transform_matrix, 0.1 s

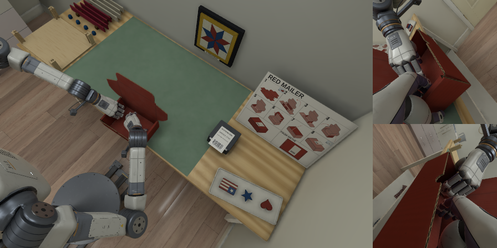R 535 -105 815, 48 1 -88, 5 100 4, 76, tips 10 1 124, 18 92 125, 4 92 125, -12 93 122, -28 94 108. L 513 29 822, 31 5 -95, -6 100 3, 25, tips 15 -28 125, 21 -69 126, 4 -67 126, -13 -66 122, -27 -68 109. Base. Camera 313 -511 1837, 34 20 -92, 60 -80 5
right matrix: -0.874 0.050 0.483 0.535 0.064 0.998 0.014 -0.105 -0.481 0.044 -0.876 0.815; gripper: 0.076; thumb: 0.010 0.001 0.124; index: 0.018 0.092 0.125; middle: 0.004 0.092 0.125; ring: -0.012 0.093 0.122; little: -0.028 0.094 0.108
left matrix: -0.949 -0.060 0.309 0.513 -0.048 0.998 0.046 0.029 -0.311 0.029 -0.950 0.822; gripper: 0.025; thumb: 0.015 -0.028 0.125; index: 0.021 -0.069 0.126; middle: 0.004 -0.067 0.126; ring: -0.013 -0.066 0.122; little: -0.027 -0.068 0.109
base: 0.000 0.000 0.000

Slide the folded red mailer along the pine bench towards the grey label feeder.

right matrix: -0.883 0.043 0.467 0.536 0.054 0.998 0.011 -0.107 -0.465 0.036 -0.884 0.801; gripper: 0.075; thumb: 0.015 0.003 0.125; index: 0.021 0.091 0.126; little: -0.027 0.093 0.108
left matrix: -0.958 -0.059 0.280 0.513 -0.051 0.998 0.037 0.031 -0.282 0.021 -0.959 0.821; gripper: 0.009; thumb: 0.015 -0.032 0.124; index: 0.021 -0.066 0.125; middle: 0.004 -0.064 0.126; ring: -0.013 -0.062 0.122; little: -0.027 -0.064 0.109
